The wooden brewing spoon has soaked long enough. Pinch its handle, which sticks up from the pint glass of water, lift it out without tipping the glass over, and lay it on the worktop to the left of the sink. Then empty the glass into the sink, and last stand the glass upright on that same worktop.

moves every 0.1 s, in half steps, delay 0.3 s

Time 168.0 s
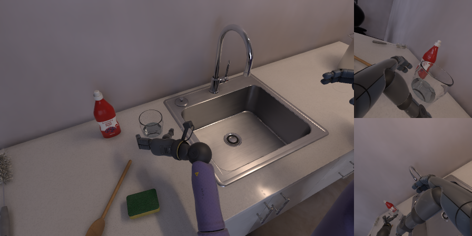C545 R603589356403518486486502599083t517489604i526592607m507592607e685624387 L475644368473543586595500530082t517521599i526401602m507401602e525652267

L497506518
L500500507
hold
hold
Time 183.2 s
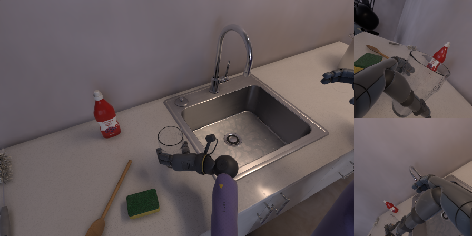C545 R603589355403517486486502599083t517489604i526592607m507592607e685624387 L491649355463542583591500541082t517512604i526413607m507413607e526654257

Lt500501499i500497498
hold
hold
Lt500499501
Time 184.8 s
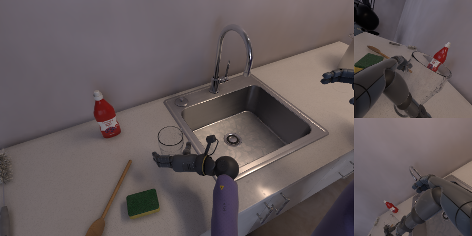C545 R603589355403517486486502599083t517489604i526592607m507592607e685624387 L491648353463542583591500541082t517522598i526397600m507397600e526653256

L528458444e488470456
L529450439e487464454
L529448439e489460453
L528456444e492464458
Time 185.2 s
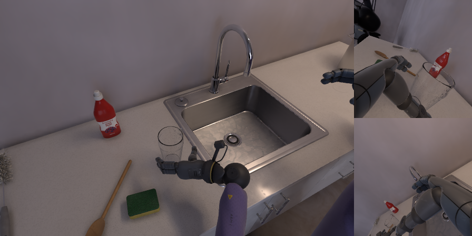C545 R603589355403517486486502599083t517489604i526592607m507592607e685624387 L496642343463542583591500541082t517522598i526397600m507397600e524649247

L521464457e496474470
L514476473e499484482
L510484485
hold
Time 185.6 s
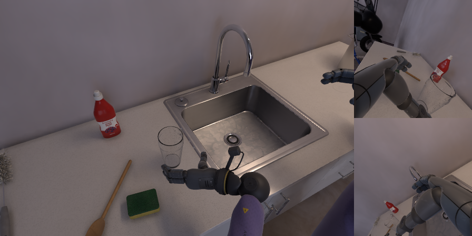C545 R603589355403517486486502599083t517489604i526592607m507592607e685624387 L501633330463542583591500541082t517522598i526397600m507397600e522641237

hold
hold
hold
hold
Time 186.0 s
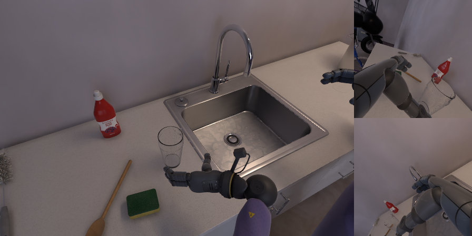C545 R603589355403518486486502599083t517489604i526592607m507592607e685624387 L503630328463542583591500541082t517522598i526397600m507397600e522638234

hold
hold
hold
hold
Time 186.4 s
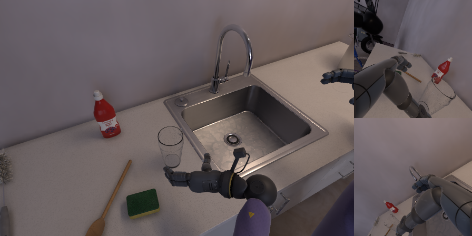C545 R603589355403518486486502599083t517489604i526592607m507592607e685624387 L503631328463543583591500541082t517522598i526397600m507397600e522638234

hold
hold
hold
hold
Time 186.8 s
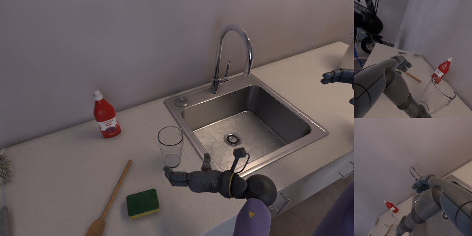C545 R603589355403518486486502599083t517489604i526592607m507592607e685624387 L503631328463542583591500541082t517522598i526397600m507397600e522638234

hold
hold
hold
hold
